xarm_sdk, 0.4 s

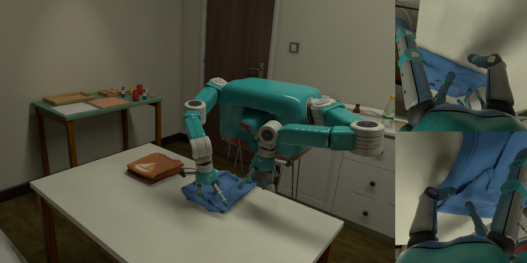R 484 60 37, -24 5 -97, -95 18 24, 27, tips 0 -21 123, 94 0 110, 0 20 123, -96 0 109. L 354 188 91, -3 -13 -99, 23 96 -14, 36, tips 0 24 123, 92 0 112, 0 -25 123, -96 0 109. Base. Camera 1294 719 655, -70 -63 -33, -68 73 3
right.set_servo_cartesian([483.5, 60.3, 37.0, 165.9, 0.1, -100.6])
right.set_gripper_position(180)
right.move_thumb(0.0, -20.6, 123.0)
right.move_index(94.4, 0.0, 110.2)
right.move_middle(0.0, 19.6, 122.8)
right.move_ring(-96.1, 0.0, 108.6)
left.set_servo_cartesian([354.1, 188.2, 91.1, -172.2, -0.2, 166.4])
left.set_gripper_position(243)
left.move_thumb(0.0, 24.5, 122.9)
left.move_index(92.4, 0.0, 111.8)
left.move_middle(0.0, -25.0, 122.7)
left.move_ring(-95.9, 0.0, 108.9)
base.move(0.0, 0.0, 0.0)

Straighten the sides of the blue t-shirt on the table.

right.set_servo_cartesian([478.4, 60.0, 25.8, 163.1, 0.0, -100.5])
right.set_gripper_position(188)
right.move_thumb(0.0, -21.1, 123.6)
right.move_index(97.3, 0.0, 107.3)
right.move_middle(0.0, 20.5, 123.1)
right.move_ring(-96.5, 0.0, 108.2)
left.set_servo_cartesian([354.1, 188.1, 91.1, -172.2, -0.2, 166.4])
left.move_thumb(0.0, 25.2, 122.6)
left.move_index(96.5, 0.0, 108.1)
left.move_middle(0.0, -25.5, 122.7)
left.move_ring(-95.8, 0.0, 109.0)
